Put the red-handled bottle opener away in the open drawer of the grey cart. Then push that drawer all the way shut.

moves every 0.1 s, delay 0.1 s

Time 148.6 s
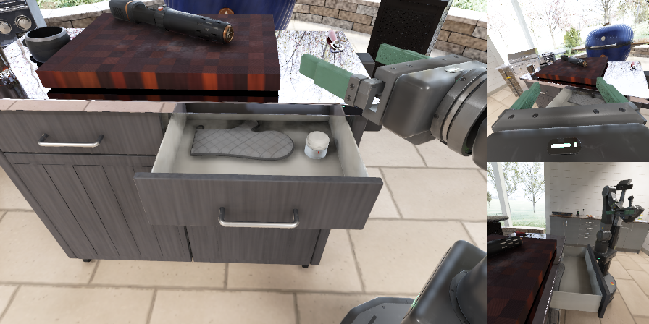C543 R528536335451507587587510548110e633494313

hold
R502501507499502499500
R505504516498505498496
R510508530495510497500
R515512544493516496500
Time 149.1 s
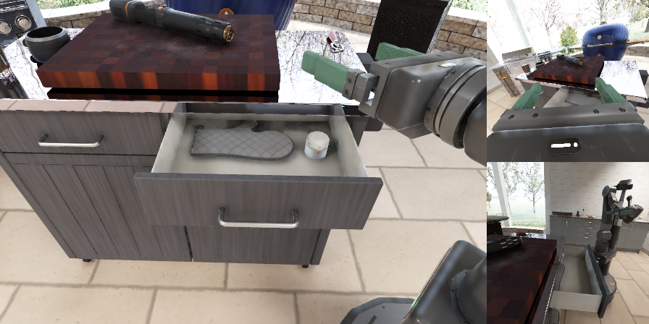C543 R530538342458511590591510541106e634494312

R518514552491519495500
R519514554491519495495
R519514554491519496500
R519514553490518497500
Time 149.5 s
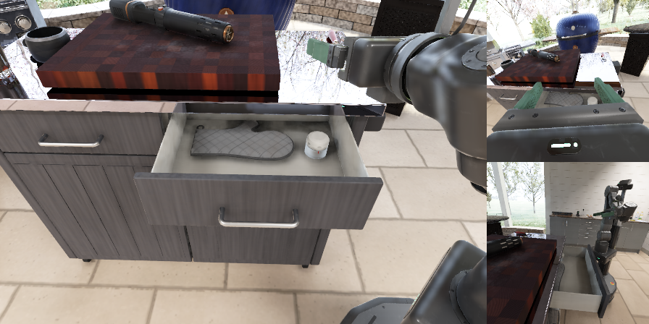C543 R538544364485525595599507514101e630493307

R518514553490516498500
R518514553490514498495
R517514552491513499500
R517514552491511500497
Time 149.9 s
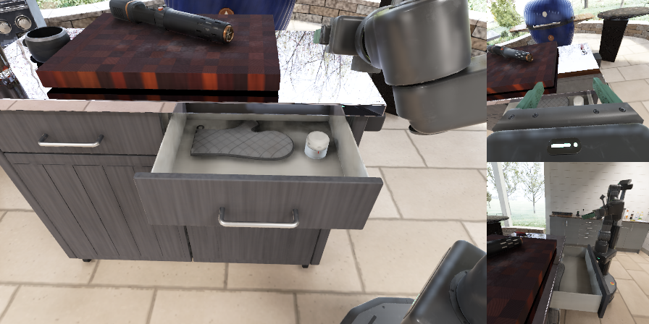C543 R545550387506540592600505492096e621493306

R516514552492508500500
R516513552492506500500
R515513552492505500500
R514513552493503500495
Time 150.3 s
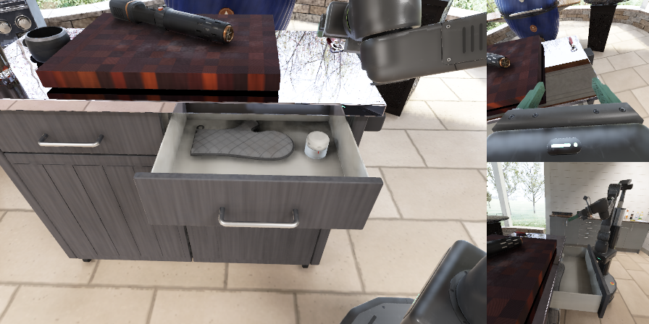C543 R552556409515551585598503481093e612493311

R514513553494502501500
R515513553494501501497
R514513552494499500500
R513512552495498500500
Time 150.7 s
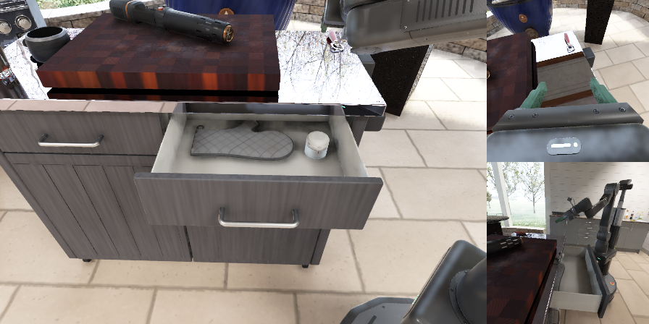C543 R558562431516559579598501479085e604494321

R513512552495498500500
R514512552496497500495
R514512553496496500500
R514512553496497500500
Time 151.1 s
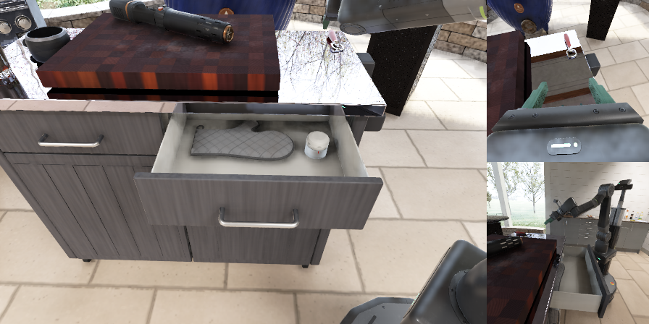C543 R564567454513565575599500483080e598498335

R513512553496497499500
R513511552497496499495
R513511552497495500500
R513511552497495501500
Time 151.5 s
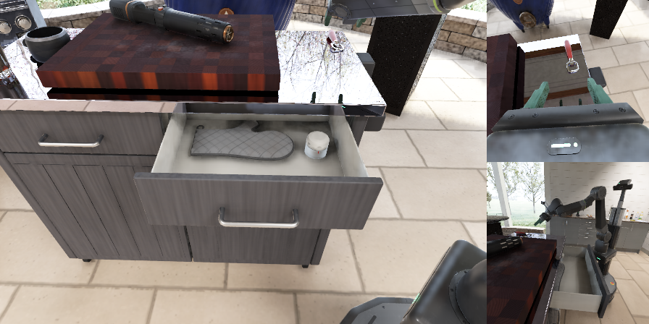C543 R569573477509569572599499489075e594506352

R512511550498495501500
R511510546499495501497
R508507536499495500500
R506504523500496500500
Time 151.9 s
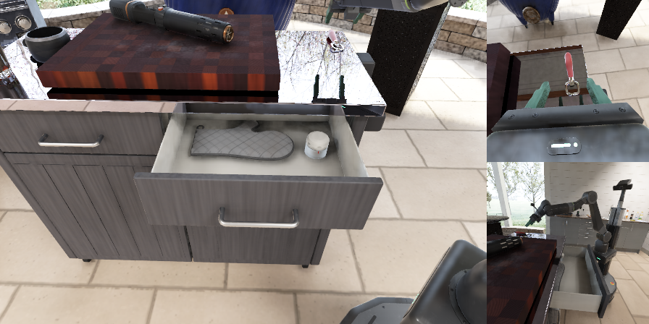C543 R574578496503572570600499496072e592515368

R503501511
R501499503
hold
hold
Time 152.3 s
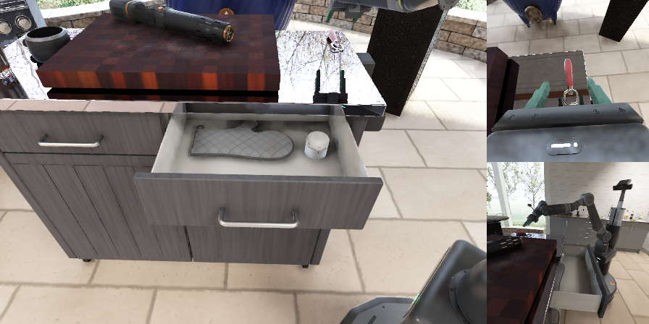C543 R575578500502571570600500497072e592517370

hold
hold
hold
R500498498
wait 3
R500503504500500500497
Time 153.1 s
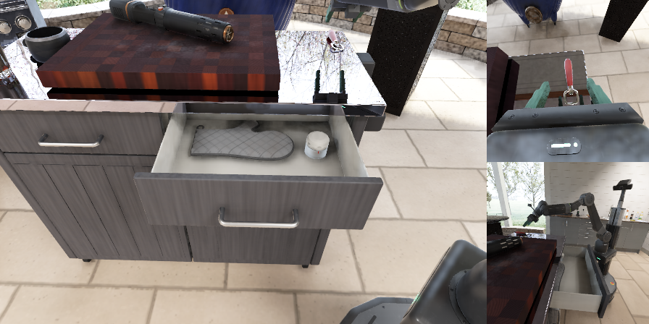C543 R574578499502571570600500497072e592517370

R500508511500500500492
R501516521
R502519527501500500487
R502523529
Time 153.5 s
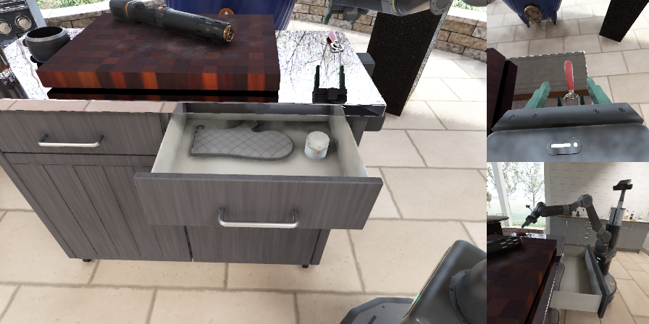C543 R575583506502571570600500497059e591524378

R502522527501500501496
R501521521
R501518514
R500514508500499499500
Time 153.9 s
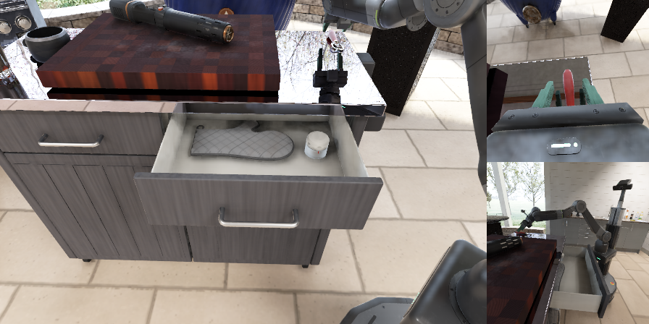C543 R575593517502571570600500497055e590534387

R500510504
R500505501
hold
hold
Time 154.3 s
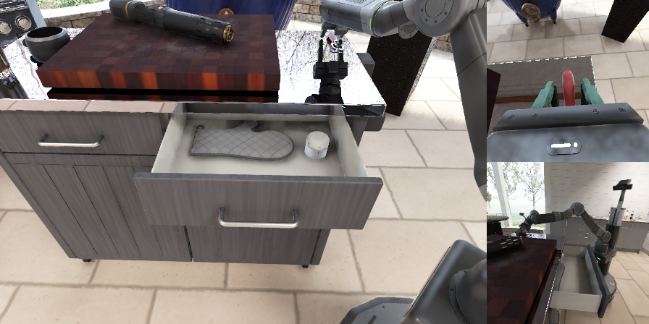C543 R575597519502571570600500498055e589536389

R500499498500500500460
R500499498500500500460
R500499498500500500460
hold
R500498499500500500460
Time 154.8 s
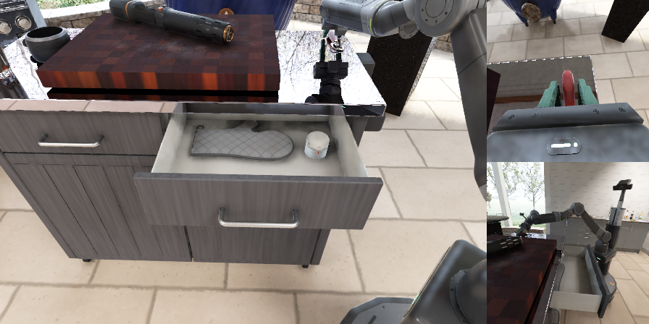C543 R575597519502571570600500498022e589536389

hold
hold
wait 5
R499490494501501501500
R498481489502503501500
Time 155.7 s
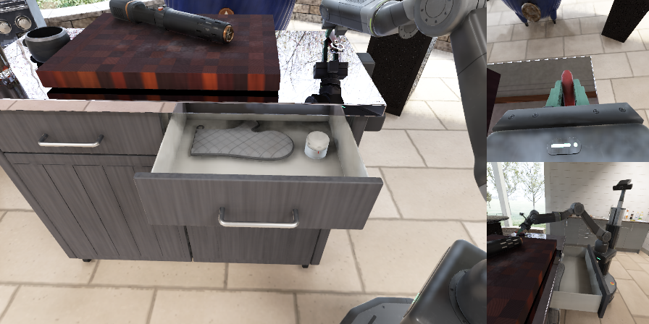C543 R575597519502571570600500498022e589535388

R495470478503503502500
R492468468503503502500
R490472457502503500500
R489484451
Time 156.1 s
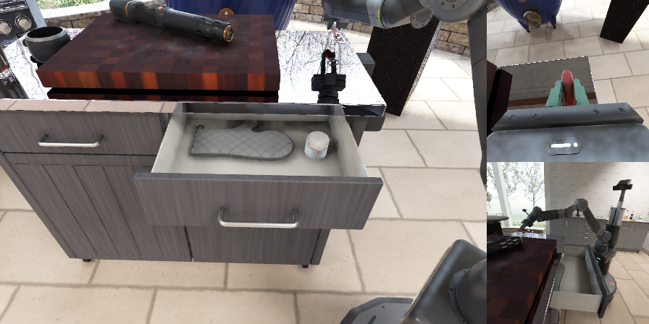C543 R573585509503568573600502494022e590522376

R487493448500500499500
R487499446500498499500
R486502445500496498500
R486502445500494498500
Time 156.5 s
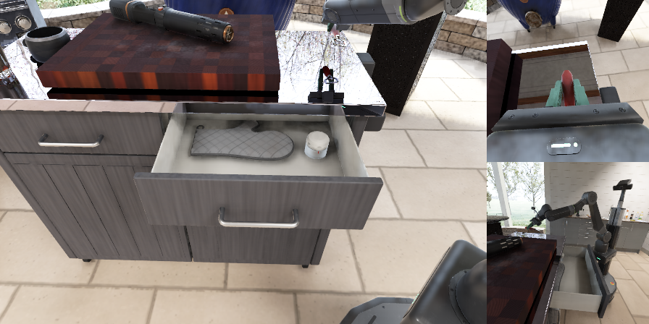C543 R567583486504568574600501495022e591510359

R486501446501492498500
R485501446502490499500
R484502446502488500500
R484502446501487500500
